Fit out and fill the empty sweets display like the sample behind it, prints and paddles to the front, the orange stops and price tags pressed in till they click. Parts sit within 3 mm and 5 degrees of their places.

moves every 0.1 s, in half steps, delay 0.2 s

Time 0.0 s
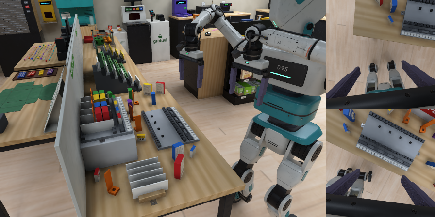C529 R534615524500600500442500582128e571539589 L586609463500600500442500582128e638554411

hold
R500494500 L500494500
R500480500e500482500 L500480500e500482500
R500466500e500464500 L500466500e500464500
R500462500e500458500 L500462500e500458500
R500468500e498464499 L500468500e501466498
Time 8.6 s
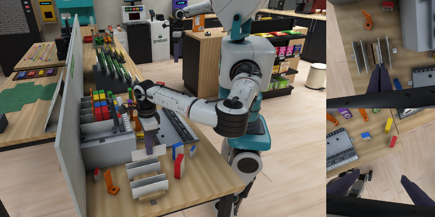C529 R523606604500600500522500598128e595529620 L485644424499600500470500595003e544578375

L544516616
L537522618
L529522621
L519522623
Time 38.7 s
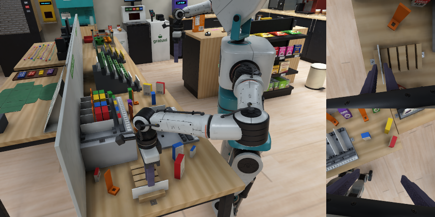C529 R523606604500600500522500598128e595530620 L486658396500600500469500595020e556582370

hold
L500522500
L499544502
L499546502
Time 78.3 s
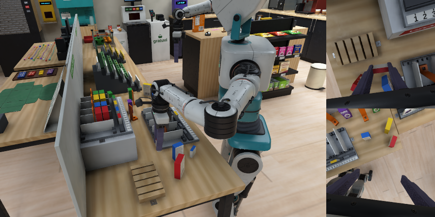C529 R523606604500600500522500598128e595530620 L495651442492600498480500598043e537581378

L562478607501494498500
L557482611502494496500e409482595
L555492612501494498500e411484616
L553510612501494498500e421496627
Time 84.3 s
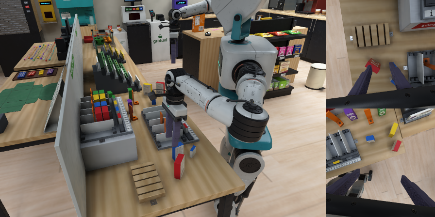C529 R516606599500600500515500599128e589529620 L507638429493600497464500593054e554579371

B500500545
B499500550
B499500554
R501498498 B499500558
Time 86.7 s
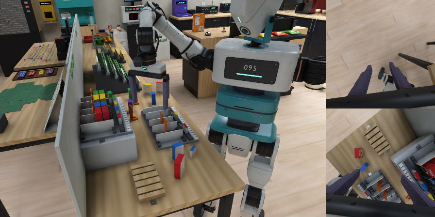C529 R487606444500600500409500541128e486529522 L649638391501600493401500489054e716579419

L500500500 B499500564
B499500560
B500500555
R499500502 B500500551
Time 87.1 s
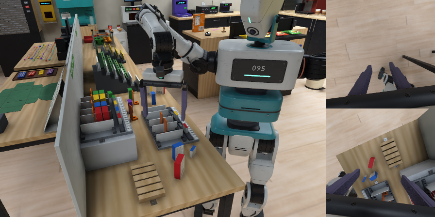C529 R502606422500600500402500521128e485529497 L670638403502600493405500469054e731579445

B499500546
B499500541
B500500536
L498500499 B500500531
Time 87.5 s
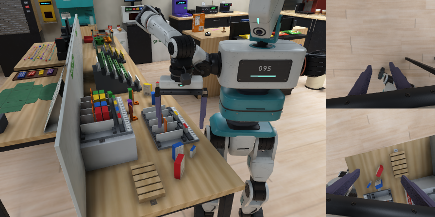C529 R515606408500600500400500506128e487529478 L685638415503600493411500455054e739579466

R498500499 B500500525
L498500499500502500500 B500500519
B500500513
B500500507
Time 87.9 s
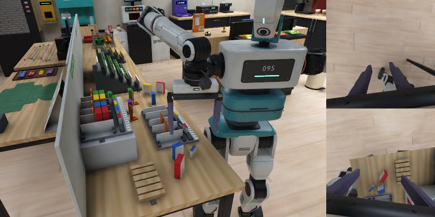C529 R524606400500600500400500497128e490529467 L692638422504600494415500447054e741579479

B498500502
B491500500
R499500502 B481500500
B470500500
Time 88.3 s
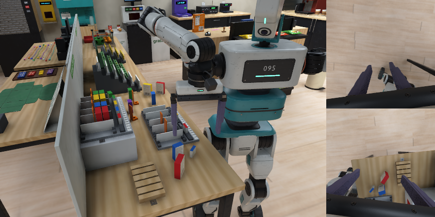C529 R526606399500600500400500495128e491529465 L694639424504600494416500446054e742579483

B459500500
B451500500
B444500500
B440500501
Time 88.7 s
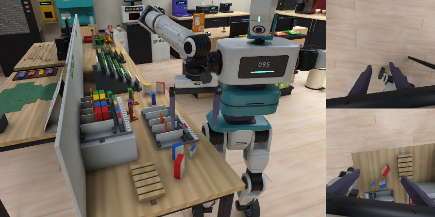C529 R525607414500600500400500495128e490529477 L693639439504600494416500446054e741579495

B437500501
B435500500
B436500500
B440500500
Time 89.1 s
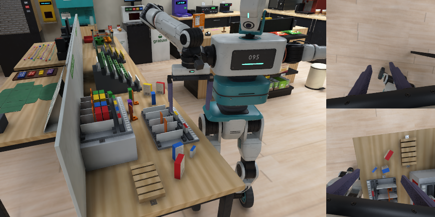C529 R524606441500600500400500495128e489529503 L692639467504600494416500446054e740579522

B445500500
B451500500
B459500500
B469500500
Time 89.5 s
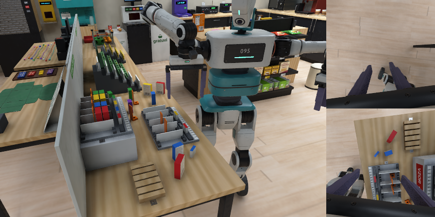C529 R522606468500600500400500495128e488529531 L690638493504600494416500446054e739579549

B479500500
B490500500
B498500495
B501500482
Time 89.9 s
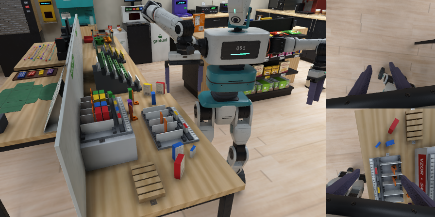C529 R522606480500600500400500495128e487529545 L690638506504600493416500446054e738579564

B501500466
R497500503 L498498499 B500500453
B500500442
L498500499 B499500435
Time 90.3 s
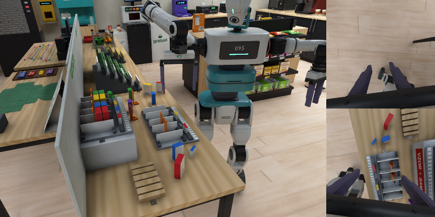C529 R515606486500600500400500503128e485529552 L684639499503600494412500452054e737579557

R499500502 B499500432
B500500433
L500500500 B500500437
B500500445
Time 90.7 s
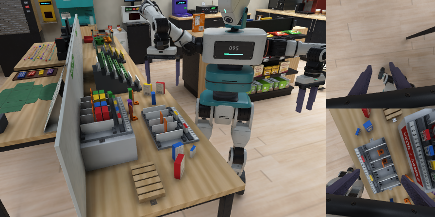C529 R496606505500600500403500522128e481530575 L665638484502600493404500471054e729579530

B500500457
R501500498 B500500472
L502500501 B500500488
R502500496 L504500502
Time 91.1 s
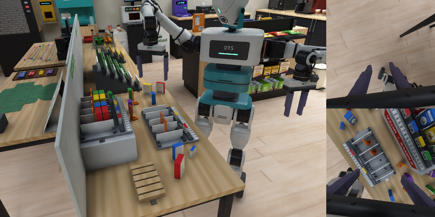C529 R485606523500600500407500537128e481530596 L648638475501600493401500486054e718579509

hold
hold
hold
hold
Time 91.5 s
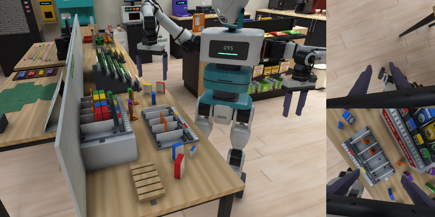C529 R485606523500600500408500538128e481529598 L648638475501600493401500487054e717579507

hold
R497498503500506500500
R490498508498512499500
R483496512497518501500
R478494514497524501500
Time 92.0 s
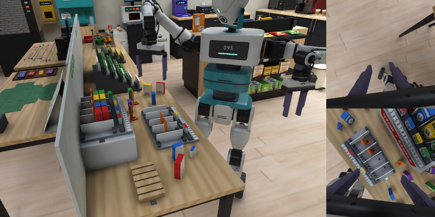C529 R484606524500600500409500541128e482529598 L648638475501600493401500487054e717579507

R474494519498530499500
R470494524496536498500
R467494529496542498500
R466496533496548498500
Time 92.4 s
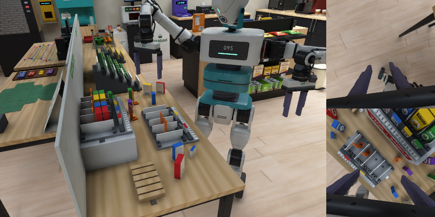C529 R479605527500600498419502559128e481530603 L648638475501600493401500487054e717579507

R466500533495554498500e494520543
R467502535495558496500e493526545
R468506538497560492500e495528546
R469510539496562489500e495532546
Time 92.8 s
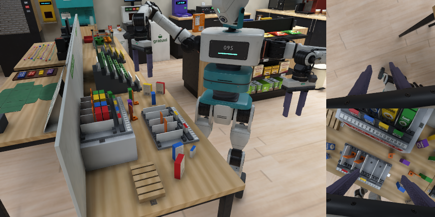C529 R472604535501600493448506585128e480534613 L648638475501600493401500487054e717579507

R475514537497566488500e493538545
R480520535498568486500e492542542
R486526531498568484500e492546538
R493530525500568480500e490552533
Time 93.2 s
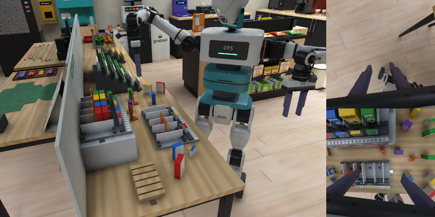C529 R465607543505599488496512599128e479542623 L648638475501600493401500487054e717579507

R498532519503568479500e487556525
R503536512504568477500e487558520
R509538504506566476500e485558513
R517538497509562475500e483560503
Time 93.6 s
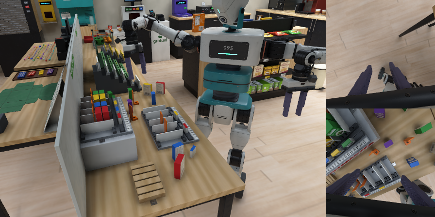C529 R464614548513598483548508587128e476553630 L648638475501600493401500487054e717579507

R522538490511560476500e482562496
R525536483512558477500e482556487
R529532476515556481500e481546478
R532528473517554481500e479546473
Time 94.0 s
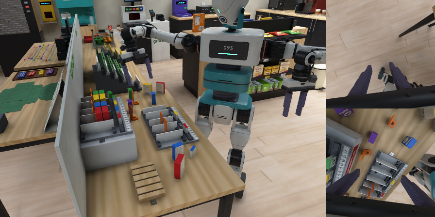C529 R468622547523595481583491555128e473567632 L648638475501600493401500487054e717579507

R534522469518550484500e478542466
R533518466519546487500e480532461
R533514466520546489500e484524458
R529510469520544494500e485518456
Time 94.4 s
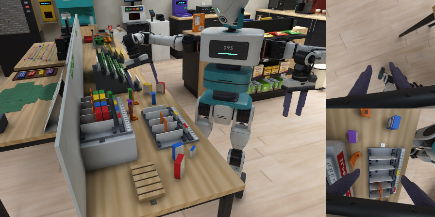C529 R475628540528594483595474517128e469577626 L648638475501600493401500487054e717579507

R527506468521542498500
R524502471519540502500
R521500472518540504500
R515498476517538506500
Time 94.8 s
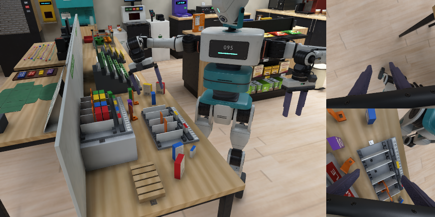C529 R482630533527596489594471480128e465582615 L648638475501600493401500487054e717578507

R512494479514536508500e491490461
R508492482513534510500
R505490485510534511500
R502492486510532511500
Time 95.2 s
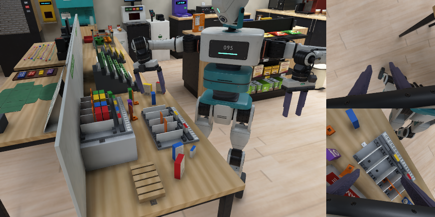C529 R485629528519598494585480451128e463583605 L648638475501600493401500487054e717579507

R499490488508528512500e502426486
R498490490506526511500e502418495
R494488495505530513500e504432495
R491490496505528513500e504460486
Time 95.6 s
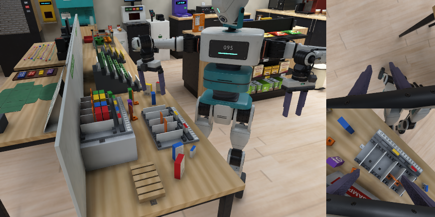C529 R485627525511599498575491434128e462580598 L648638474501600493401500487054e717578507

R495492496502518510500e503478488
R497494497502512505500
R497494497500508504500
R498498499501504503500
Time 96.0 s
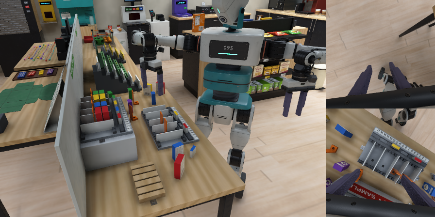C529 R484625524502600499562498422128e463570596 L648638475501600493401500487054e717579507

hold
hold
R468516508500500500460
R435534517500502500460
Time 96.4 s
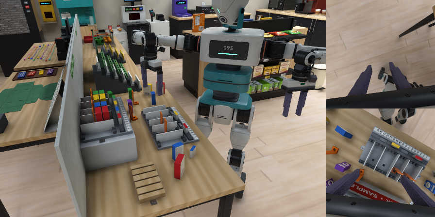C529 R484625524500600500560500420128e463569595 L648638475501600493401500487054e717579507

R414546525500502500460
R403550526499500502460
R402554528499500502460
R407558526499500502470
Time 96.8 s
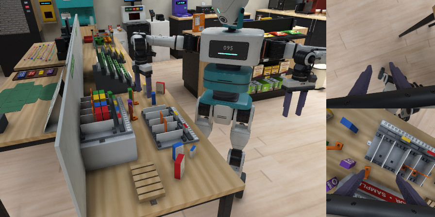C529 R469633528500600500559500419085e463573601 L648638475501600493401500487054e717579507

R430558519
R460552511
R483530503
R496510500
